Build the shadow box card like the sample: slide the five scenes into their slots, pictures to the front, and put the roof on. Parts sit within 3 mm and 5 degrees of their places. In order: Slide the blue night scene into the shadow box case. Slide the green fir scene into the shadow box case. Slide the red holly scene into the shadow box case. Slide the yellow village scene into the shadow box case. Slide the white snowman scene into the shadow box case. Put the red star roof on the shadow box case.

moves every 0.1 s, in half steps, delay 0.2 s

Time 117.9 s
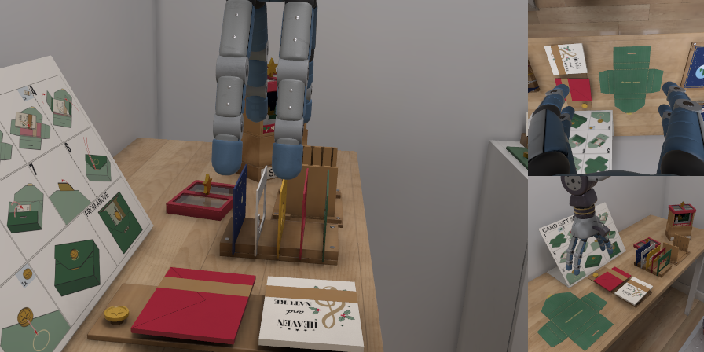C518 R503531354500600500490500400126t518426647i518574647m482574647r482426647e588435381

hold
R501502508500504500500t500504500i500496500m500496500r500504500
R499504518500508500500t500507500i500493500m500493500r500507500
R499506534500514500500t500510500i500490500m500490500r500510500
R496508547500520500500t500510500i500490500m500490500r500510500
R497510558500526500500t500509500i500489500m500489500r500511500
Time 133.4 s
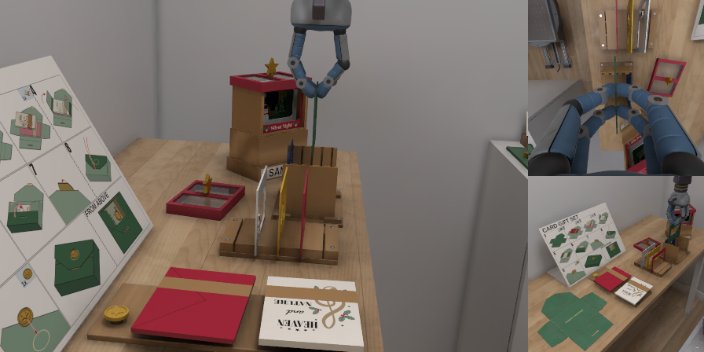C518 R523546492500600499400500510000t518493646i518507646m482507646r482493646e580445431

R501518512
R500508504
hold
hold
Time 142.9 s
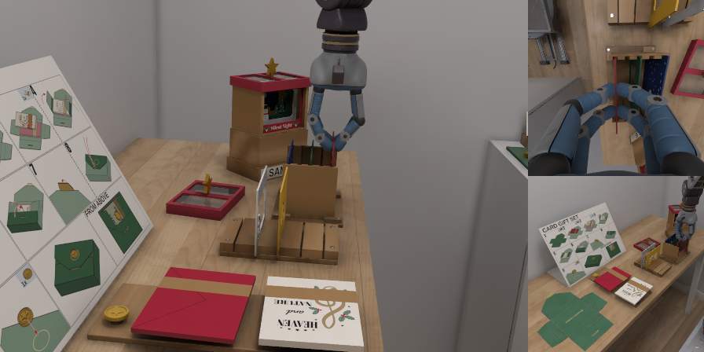C518 R532572498500600500400500509000t518494646i518507647m482507646r482493646e578451440

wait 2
Rt500508497i500488495m500490496r500510496
Rt500503499i500496499m500496499r500504499
Rt500499500i500501500m500501500r500499500
hold
Rt500499499m500501499
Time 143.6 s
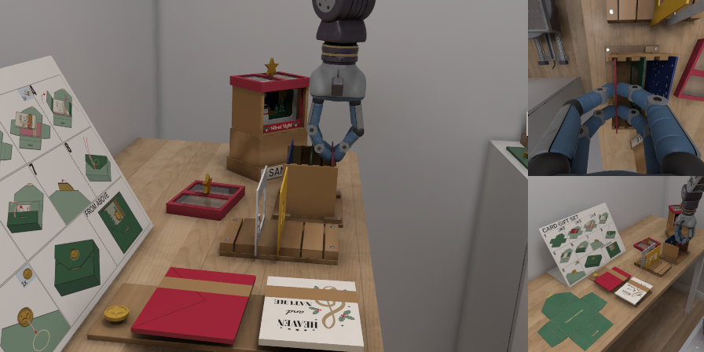C518 R532574498500600500400500509000t518492647i518508647m482508647r482492646e577452441

Ri500501500r500499500
Rt500498500i500502500m500502500r500498500
Rt500498500m500502500r500497500
Rr500498500
Ri500502500r500499500
Rt500499500
hold
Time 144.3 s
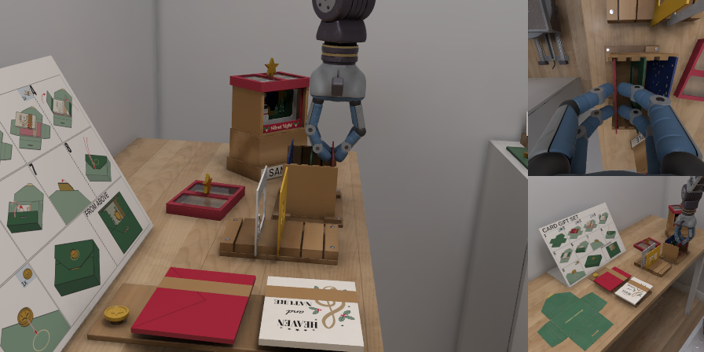C518 R532574498500600500400500509005t518490646i518510647m482510646r482489646e577452441

hold
Rm500501501
R500490500
R500472500
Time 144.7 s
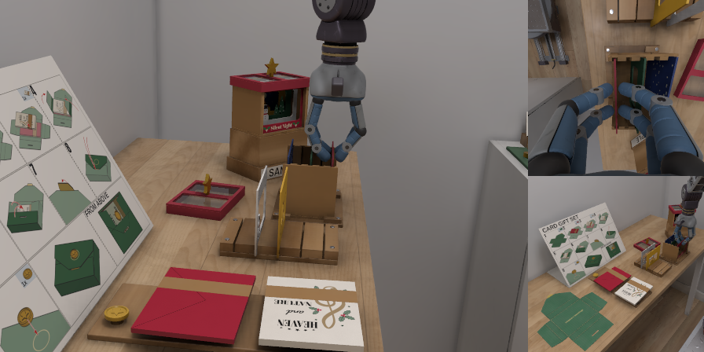C518 R532574498500600500400500509007t518489646i518512647m482511646r482489646e577452441

R496462494
R489468483r500499501
R475480464
R461492443
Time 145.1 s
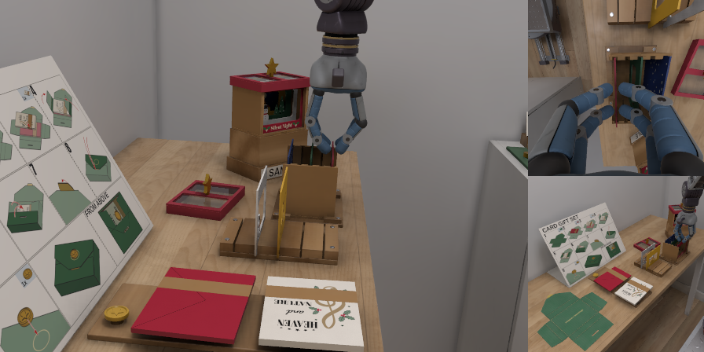C518 R531568497500600500400500509007t518489646i518512647m482512647r482489646e579450438

R450498426500502500500
R443500416
R441502413
R438502411
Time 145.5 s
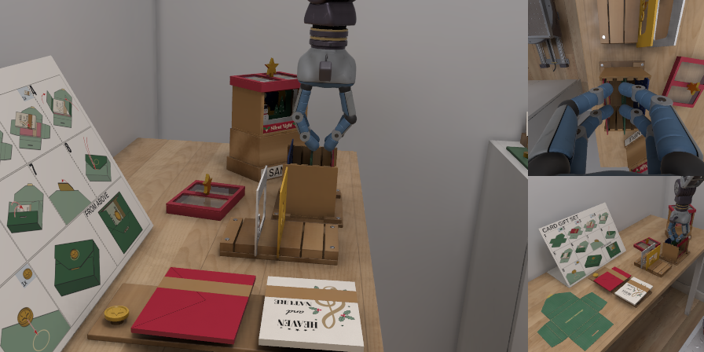C518 R524567486500600500400500510007t518489646i518512647m482512647r482488647e575447431

R449504412
R461506415
R478512426
R489518445
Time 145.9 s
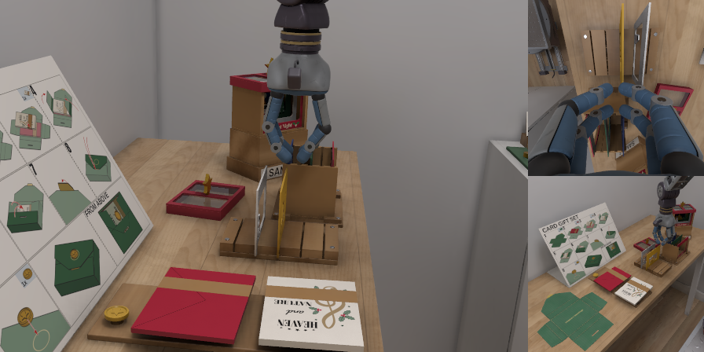C518 R512568466500600501401500510007t518489646i518512647m482512647r482488647e571446423

R495526466
R499530486
R500528494
hold
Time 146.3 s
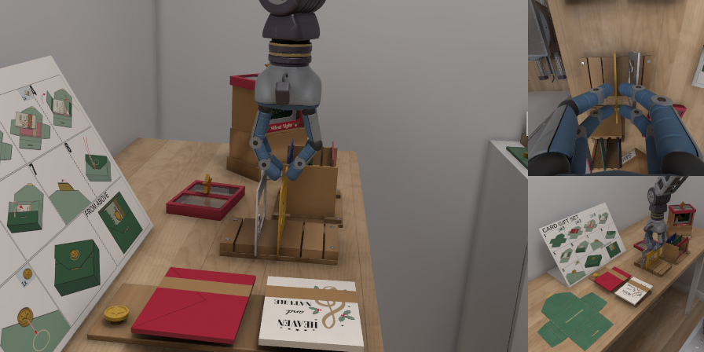C518 R510572458500600500401500510007t518489646i518512647m482512647r482488647e569446420

R500504500
hold
hold
hold
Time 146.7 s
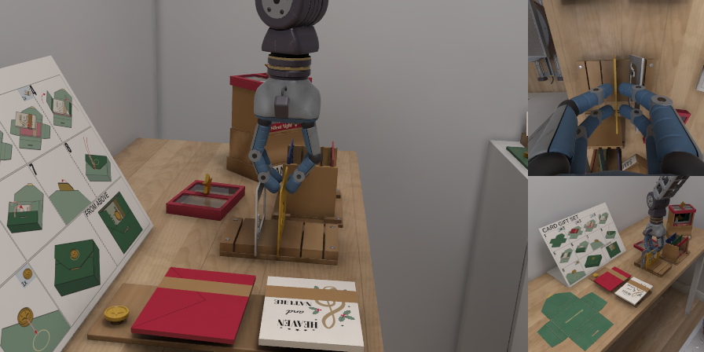C518 R510575458500600500401500510007t518489646i518512647m482512647r482488647e568447421

hold
Rt500501501i500497500m500497500r500503500
Rt500504501i500494500m500494500r500506500
Rt500505500
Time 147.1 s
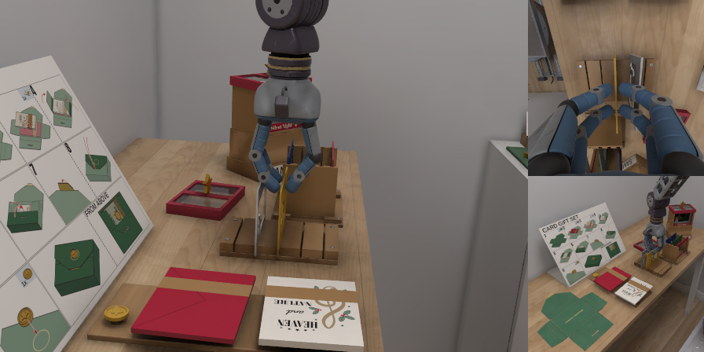C518 R510575458500600500401500510007t518489646i518512647m482512647r482488647e568447421

Rt500506499i500494499m500494499r500506499
Rt500503498i500495497m500495497r500505497
Rt500506497i500490495m500490495r500510495
R500496500t500510495i500485492m500485492r500515492
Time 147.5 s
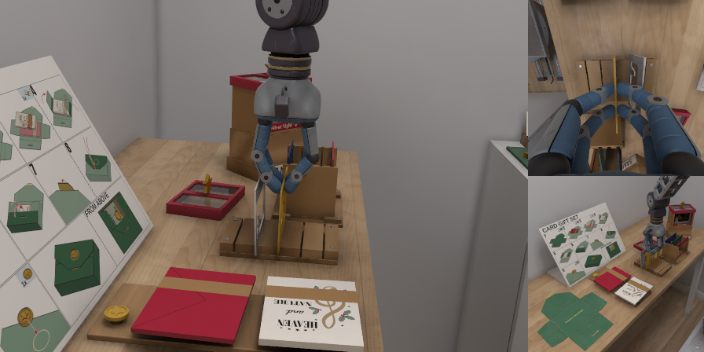C518 R510575458500600500401500510000t518492647i518508647m482508647r482492647e568447421

R500476500
R500450500
R500418500
R500400500
